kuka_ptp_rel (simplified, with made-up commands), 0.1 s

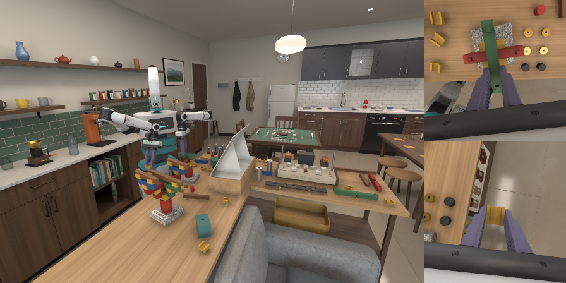R joints 121 34 -118 130 -89 87 147, 375 -208 140, 23 -34 -91, -83 -56 0, 33. L joints 101 14 -86 85 -81 97 110, 461 16 196, 1 0 -100, 61 -79 1, 19. Torso joints 402. Base. Camera 1659 -597 660, -78 56 -28, 59 81 -3

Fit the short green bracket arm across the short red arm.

R: PTP_REL {A1 -0.01, A2 -0.06, A3 0.02, A4 -0.04, A5 0.03, A6 0.02, A7 0.02}
R: GRIP(21.2)
L: PTP_REL {A1 -0.05, A2 0.02, A3 -0.03, A4 0.05, A5 -0.03, A6 -0.06, A7 0.02}
L: GRIP(8.7)
